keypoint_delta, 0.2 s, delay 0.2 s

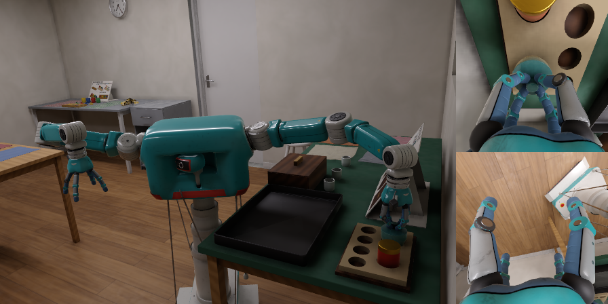R -547 456 1146, 0 100 0, 100 0 -4, 126, tips 0 -73 123, 72 0 123, 0 72 123, -72 0 123. L 457 551 927, -1 100 -1, -97 -1 -26, 14, tips 0 14 123, 13 0 123, 0 -13 123, -14 0 123. Base. Camera 635, -2 29 96, 100 8 0

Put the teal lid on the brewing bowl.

R500500500500500500500500500t500500500i500500500r500500500 L500501500485501496516501504t500509500i511500500m500489500r491500500 B500500500
